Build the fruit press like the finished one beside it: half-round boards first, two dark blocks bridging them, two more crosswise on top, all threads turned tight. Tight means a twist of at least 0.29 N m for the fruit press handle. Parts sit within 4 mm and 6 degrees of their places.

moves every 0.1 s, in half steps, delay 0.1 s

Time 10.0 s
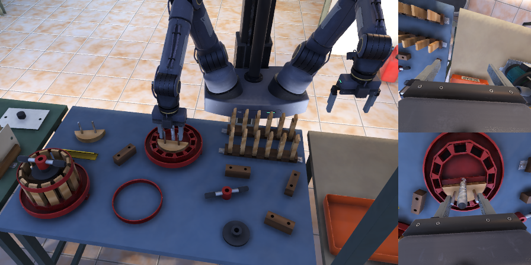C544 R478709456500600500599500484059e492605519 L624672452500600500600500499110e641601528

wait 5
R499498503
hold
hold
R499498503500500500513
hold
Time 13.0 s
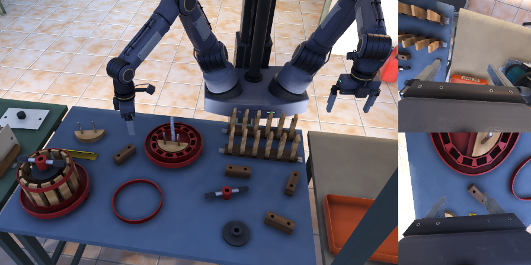C544 R438702467501600500503500400084e487608517 L624672452500600500600500499110e641601528

R423504522499576503500
R421504526499578503500
R423504525500578500500
R420504524500578500500
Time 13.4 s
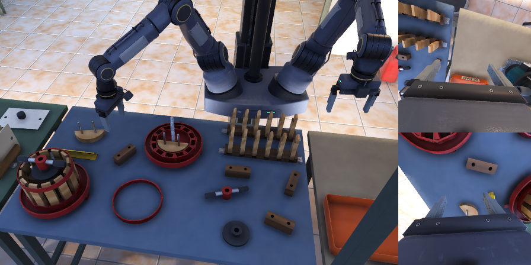C544 R422703472500600500449500414084e482613511 L624672452500600500600500499110e641601528

R423504522500576500500
R425504524501578502500
R425504524501578502500
R428504522498574501500
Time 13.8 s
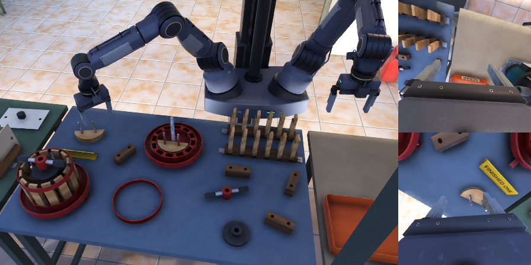C544 R406704476500600501412500453084e475622504 L624672452500600500600500499110e641601528

R437504521498562501500
R451502516500550500500
R467504512501534502500
R483508507499518503500
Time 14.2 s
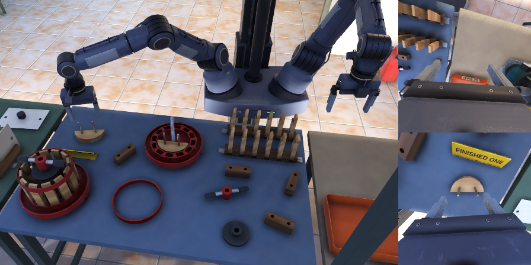C544 R395705479500600500401500488084e468630502 L624672452500600500600500499110e641601528

R495508503
R499502503500502500500
hold
hold
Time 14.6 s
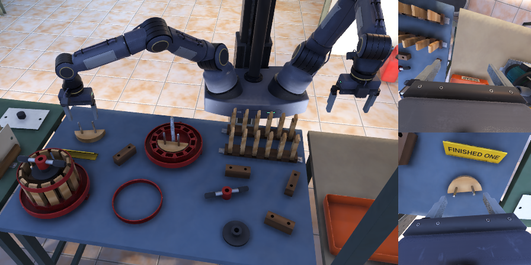C544 R394706480500600500400500492084e467631502 L624672452500600500600500499110e641601528

R503498501
hold
hold
R504496502
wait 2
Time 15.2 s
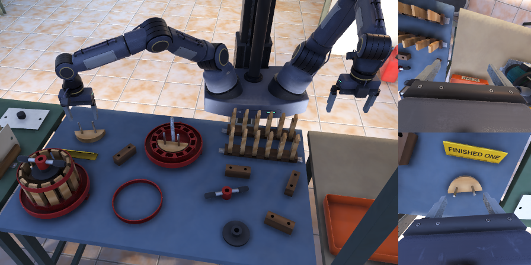C544 R394706479500600500400500492084e467631502 L624672452500600500600500499110e641601528

R503498501
hold
R501500502
R501510504
R502522506
R503536505
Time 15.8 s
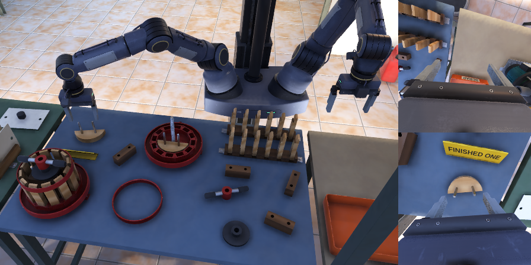C544 R394709480500600500400500492084e467632502 L624672452500600500600500499110e641601528

R503544505500500500460
R502538503498500501460
R501524502498500501460
R501510502
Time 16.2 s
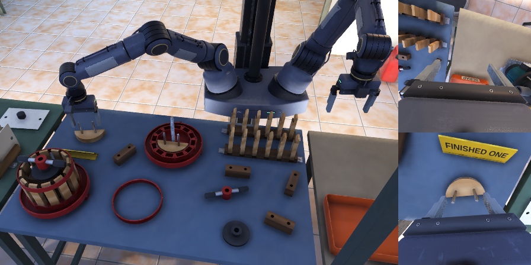C544 R394716480500600500400500492084e466634501 L624672452500600500600500499110e641601528

hold
R504498502500500500460
R503498501500500500460
R503498501500500500490
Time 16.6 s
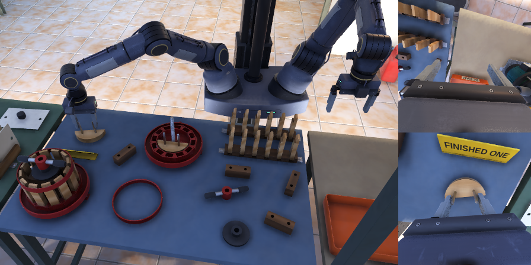C544 R394717480500600500400500492059e466634500 L624672452500600500600500499110e641601528

R501498502500500500490
R501498502500500500490
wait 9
R504486502500496500500
R511472502500490500500
R531462499500474500500e527470504
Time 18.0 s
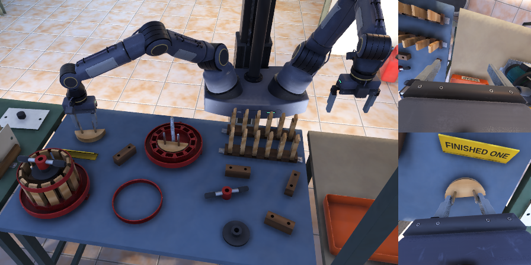C544 R395715480500600500401500489059e467632501 L624672452500600500600500499110e641601528

R550458496500454500500
R568454493500436500500
R577448492500426500500
R582446493500422500500
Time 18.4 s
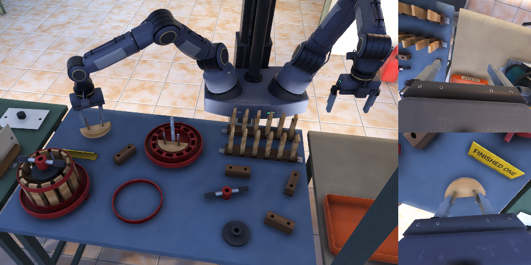C544 R407706479499600500413499450059e476621505 L624672452500600500600500499110e641601528

R580448494500424500500
R582448493499424498500
R583448491499422498500
R579450493502424499500
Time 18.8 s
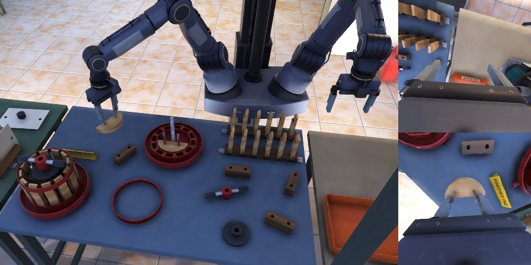C544 R423696477500600499452499412059e485609517 L624672452500600500600500499110e641601528

R579450493500424500500
R581448492500422500500
R581448492500424500500
R581448492502422499500
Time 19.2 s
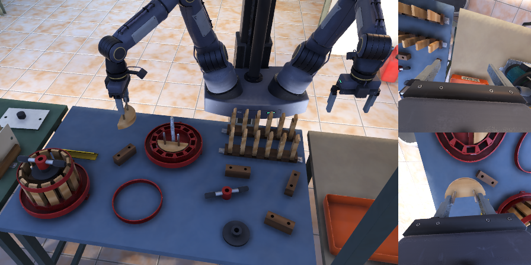C544 R439686475499600499505499400059e489603531 L624672452500600500600500499110e641601528

R584448492502422499500
R582448493500424500500
R579450493499424498500
R579450493499424498500
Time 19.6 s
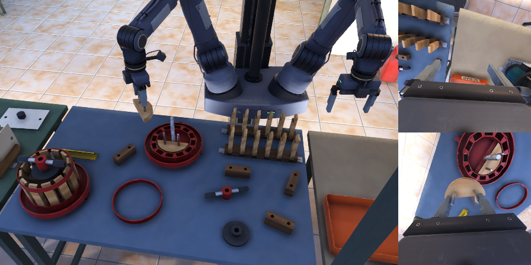C544 R456676473500600499557500418059e489601543 L624672452500600500600500499110e641601528

R581450492500422500500
R579456493500424500500
R578468494502426499500
R566500494502438499500
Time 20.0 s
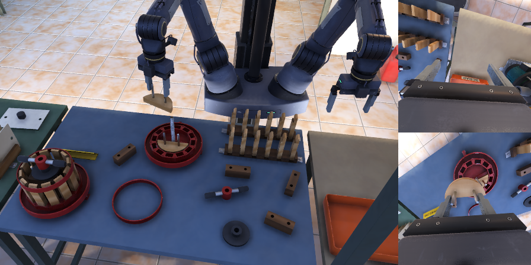C544 R472667471500600500591500459059e489601548 L624672452500600500600500499110e641601528

R553532496500450500500
R535564498499468498500
R519582499499482498500
R506590501
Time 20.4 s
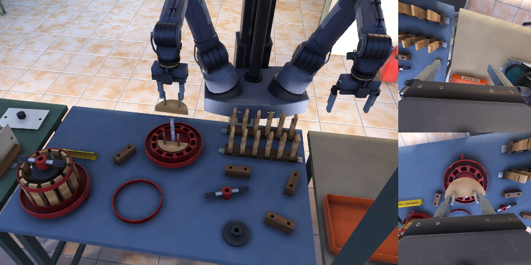C544 R480678470501600500599499484059e489601546 L624672452500600500600500499110e641601528

R501590502
R499584503
R501578504
R499556503
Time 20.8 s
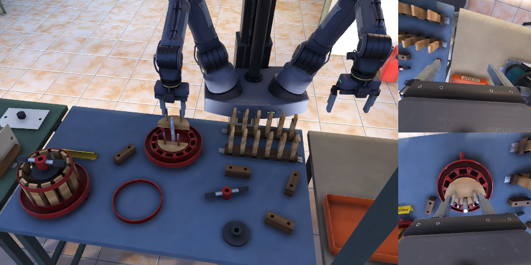C544 R480696470501600500599499485059e491601539 L624672452500600500600500499110e641601528

R501536502
R501516502
hold
hold
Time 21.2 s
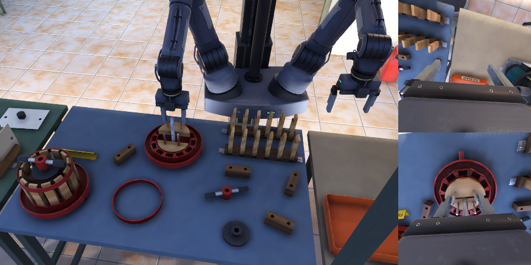C544 R480701471501600500599499485059e491601536 L624672452500600500600500499110e641601528

hold
R501500497
R498504494
R498506494
R499508498
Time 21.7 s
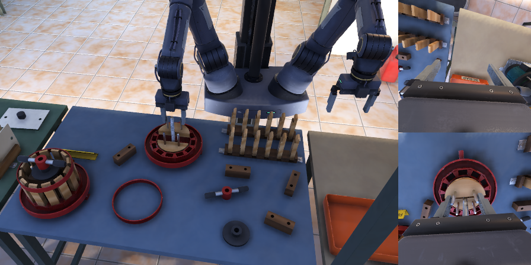C544 R480702469501600500599499485059e491601534 L624672452500600500600500499110e641601528

R501512502
R501514502
R501518502
R499522503
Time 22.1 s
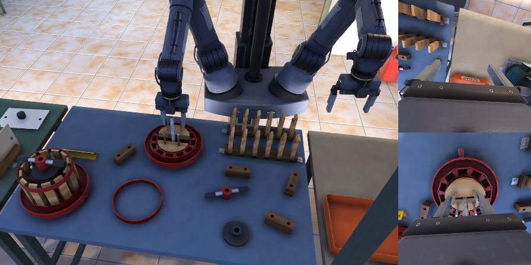C544 R480705469501600500599499485059e492602532 L624672452500600500600500499110e641601528

R499522503
R501518502
hold
R501502502
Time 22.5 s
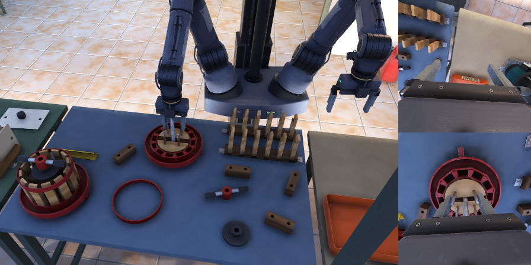C544 R480709469501600500599499485059e492602530 L624672452500600500600500499110e641601528

hold
hold
R499498503500500500513
hold
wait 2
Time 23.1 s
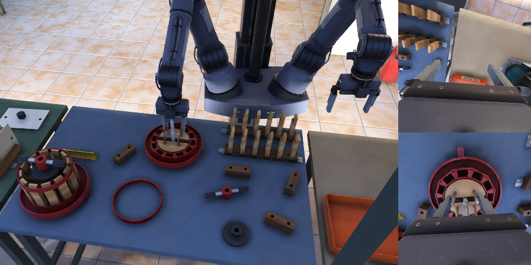C544 R480709469501600500599499485072e492602530 L624672452500600500600500499110e641601528

R501492502
R501478502
R501454502
R500428500
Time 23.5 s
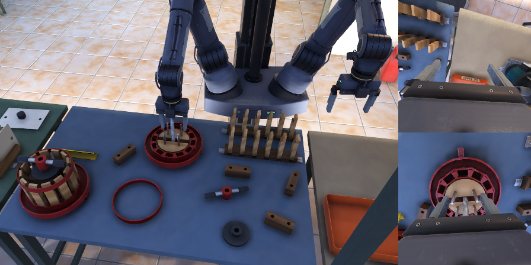C544 R480707469501600500599499485072e492602533 L624672452500600500600500499110e641601528

R500410500
R501400502
R501402502
R499416503
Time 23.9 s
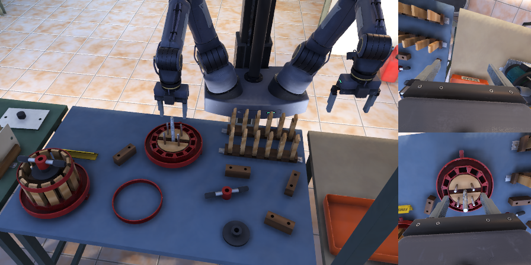C544 R480688469501600500599499485072e490601542 L624672452500600500600500499110e641601528

R501434502
R501456502
R501476502
hold
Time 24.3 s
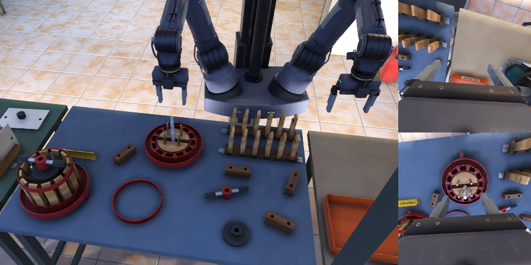C544 R480676469501600500599499485072e489601545 L624672452500600500600500499110e641601528

hold
hold
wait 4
R499496503 L501496502
R499486503e502484496 L501486502e500486500
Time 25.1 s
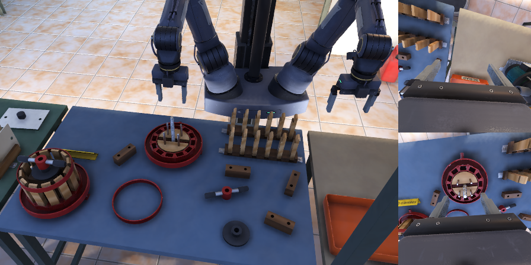C544 R480676469501600500599499485072e489601545 L624672452500600500600500499110e641601528

R501470502e502468496 L499470503e500468500
R501456502e502456496 L499456503e500456500
R501446502e500454500 L501446502e498454501
R501442502e500456500 L501442502e498454501
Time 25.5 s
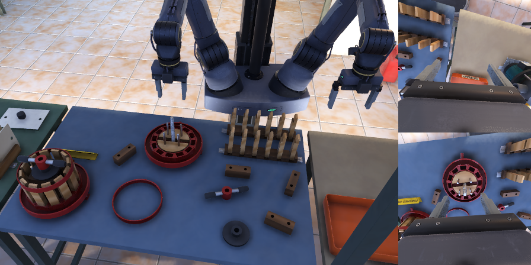C544 R480669469501600500599499485072e490593545 L624665452500600500600500499110e641594528

R499448503e500456500 L501448502e500456500
R499456503e501456497 L499456503e500458500
R501458502e501456497 L501458502e500456500
R501456502e501456497 L499456503e500456500
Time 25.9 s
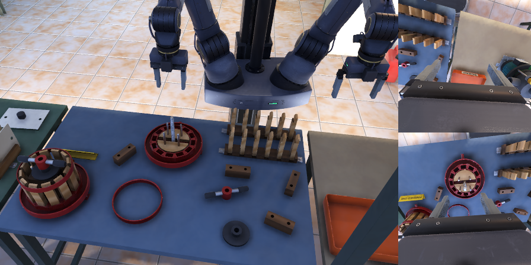C544 R480659469501600500599499485072e490584546 L624655452500600500600500499110e641585528

R499456503e501456497 L501456502e500456500
R499454503e501456497 L501454502e500456500
R501456502e501456497 L501456502e500456500
R501464502e501456497 L499464503e500456500
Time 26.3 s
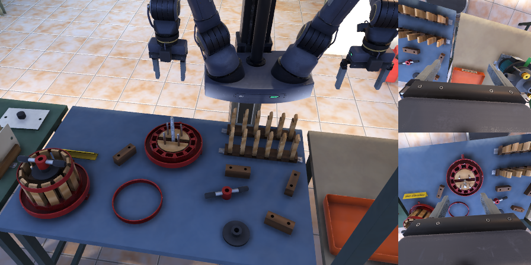C544 R480650469501600500599499485072e490575545 L624646452500600500600500499110e641576528

R501480502e501466494 L499480503e501466497
hold
hold
hold
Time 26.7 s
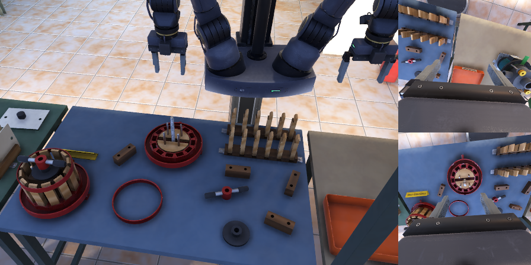C544 R480647469501600500599499485072e490571545 L624643452500600500600500499110e641572528

hold
hold
B500497500
B500490499
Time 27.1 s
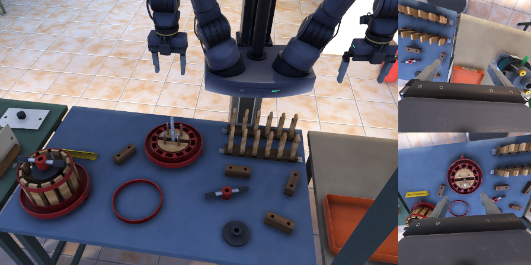C544 R480646469501600500599499485072e489571545 L624643452500600500600500499110e640572528

L499498503 B501478498
R495500503 B501466498
B502454497
B502445496
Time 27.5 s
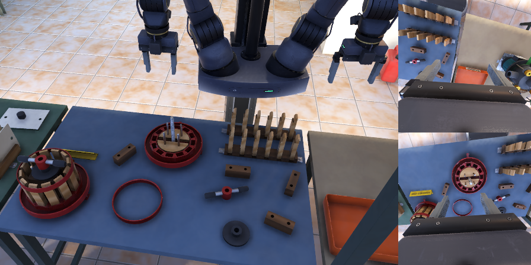C544 R467646469500600500599500484072e477571545 L611643452500600500600500498110e628572527

B502438495
B502433496
B502430495
B502429495
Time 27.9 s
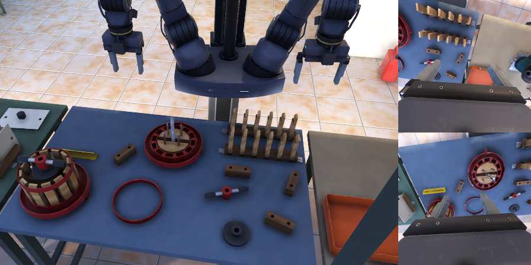C544 R439646470501600500599499483072e450571546 L583643451500600500600500497110e601572526

B502431495
B502434496
B502443496
B502449496
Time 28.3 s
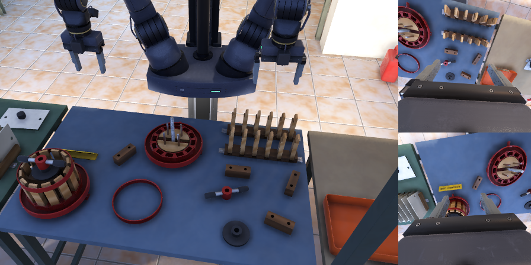C544 R411647472501600500598499482072e423571547 L554643450500600500600500496110e573572525

B502460497
B501471498
B501482499
hold
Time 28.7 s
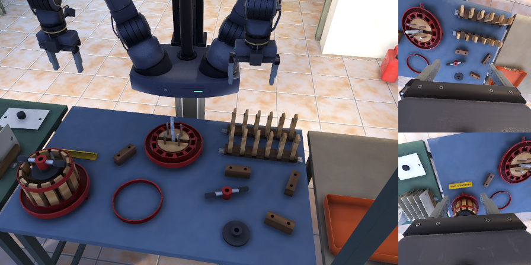C544 R397647472501600500598499481072e410571548 L540642450500600500600500495110e560572525

hold
hold
hold
hold
